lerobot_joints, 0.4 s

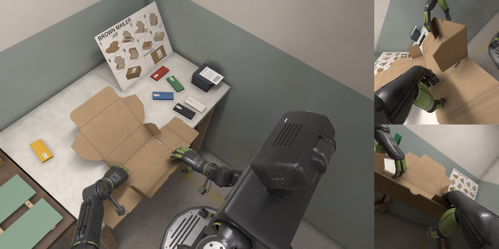R joints -28 13 -34 127 126 44 -119, 336 -83 830, 52 9 -85, 85 -9 51, 67, tips 15 7 125, 21 89 125, 4 87 125, -12 88 122, -27 90 109. L joints 69 48 -98 91 106 -32 -70, 479 142 819, 26 -5 -96, 2 100 -4, 46, tips 15 -17 125, 20 -78 125, 4 -78 125, -12 -78 122, -27 -80 110. Torso joints 451. Base. Camera 123 365 1883, 24 -50 -83, -80 -59 13
{"right_j1.pos": -27.7, "right_j2.pos": 12.8, "right_j3.pos": -34.5, "right_j4.pos": 126.6, "right_j5.pos": 125.7, "right_j6.pos": 44.0, "right_j7.pos": -119.0, "right_grip.pos": 69, "right_thumb_x.pos": 14.6, "right_thumb_y.pos": 6.7, "right_thumb_z.pos": 124.8, "right_index_x.pos": 21.0, "right_index_y.pos": 89.1, "right_index_z.pos": 125.5, "right_middle_x.pos": 4.0, "right_middle_y.pos": 87.3, "right_middle_z.pos": 125.3, "right_ring_x.pos": -12.4, "right_ring_y.pos": 87.8, "right_ring_z.pos": 121.7, "right_little_x.pos": -27.3, "right_little_y.pos": 89.8, "right_little_z.pos": 108.7, "left_j1.pos": 69.1, "left_j2.pos": 47.7, "left_j3.pos": -98.1, "left_j4.pos": 91.3, "left_j5.pos": 106.3, "left_j6.pos": -32.2, "left_j7.pos": -70.2, "left_grip.pos": 48, "left_thumb_x.pos": 15.2, "left_thumb_y.pos": -16.7, "left_thumb_z.pos": 124.5, "left_index_x.pos": 20.5, "left_index_y.pos": -77.6, "left_index_z.pos": 125.1, "left_middle_x.pos": 4.2, "left_middle_y.pos": -77.6, "left_middle_z.pos": 125.3, "left_ring_x.pos": -12.3, "left_ring_y.pos": -77.9, "left_ring_z.pos": 121.9, "left_little_x.pos": -27.2, "left_little_y.pos": -79.8, "left_little_z.pos": 109.6, "t1.pos": 450.6, "forward.pos": 0.0, "left.pos": 0.0, "turn_left.pos": 0.0}

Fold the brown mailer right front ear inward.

{"right_j1.pos": -26.1, "right_j2.pos": 16.4, "right_j3.pos": -37.0, "right_j4.pos": 127.1, "right_j5.pos": 128.8, "right_j6.pos": 46.1, "right_j7.pos": -122.0, "right_grip.pos": 69, "right_thumb_x.pos": 14.7, "right_thumb_y.pos": 6.6, "right_thumb_z.pos": 124.8, "right_index_x.pos": 21.8, "right_index_y.pos": 87.7, "right_index_z.pos": 124.5, "right_middle_x.pos": 4.0, "right_middle_y.pos": 87.5, "right_middle_z.pos": 125.8, "right_ring_x.pos": -12.5, "right_ring_y.pos": 87.7, "right_ring_z.pos": 121.7, "right_little_x.pos": -27.2, "right_little_y.pos": 89.8, "right_little_z.pos": 108.6, "left_j1.pos": 66.8, "left_j2.pos": 47.4, "left_j3.pos": -96.9, "left_j4.pos": 89.5, "left_j5.pos": 109.0, "left_j6.pos": -32.2, "left_j7.pos": -74.0, "left_grip.pos": 49, "left_thumb_x.pos": 19.0, "left_thumb_y.pos": -15.0, "left_thumb_z.pos": 125.4, "left_index_x.pos": 20.4, "left_index_y.pos": -77.5, "left_index_z.pos": 125.2, "left_middle_x.pos": 4.2, "left_middle_y.pos": -77.7, "left_middle_z.pos": 125.3, "left_ring_x.pos": -12.4, "left_ring_y.pos": -77.8, "left_ring_z.pos": 121.8, "left_little_x.pos": -27.2, "left_little_y.pos": -79.8, "left_little_z.pos": 109.6, "t1.pos": 450.0, "forward.pos": 0.0, "left.pos": 0.1, "turn_left.pos": 0.0}
